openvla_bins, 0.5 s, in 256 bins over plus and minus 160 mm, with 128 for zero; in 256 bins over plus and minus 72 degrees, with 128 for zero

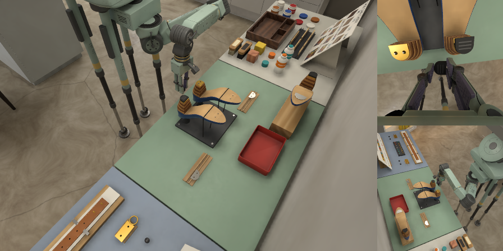R -27 -176 1057, -1 64 77, -67 57 -48, 28. Base. Camera 1732, 0 -58 -82

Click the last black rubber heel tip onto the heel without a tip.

161 105 124 130 67 61 39 128 128 128
